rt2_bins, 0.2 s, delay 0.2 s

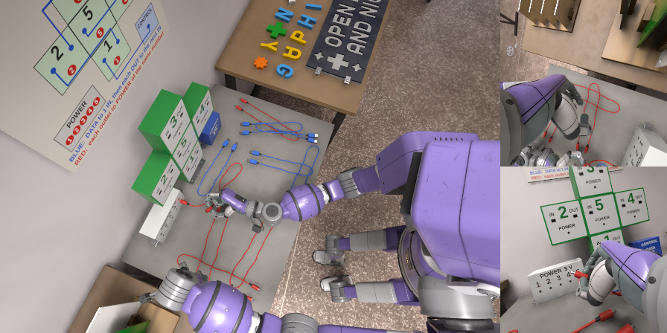R 608 -180 83, 86 23 -45, 44 -77 46, 1, tips 18 34 106, 18 56 108, 7 44 63, -10 42 56. L 638 25 171, 25 -59 -77, 46 -63 63, 11, tips 17 -28 106, 17 -66 108, 6 -43 75, -10 -40 66. Base. Camera 457 52 1094, 0 -36 -93, -100 0 -1

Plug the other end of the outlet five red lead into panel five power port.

0 128 128 128 128 128 128 254 128 128 128 128 128 128 128 128 128 128 128 128 128 128 128 128 128 128 225 128 128 128 128 128 128 128 128 128 128 128 128 136 141 120
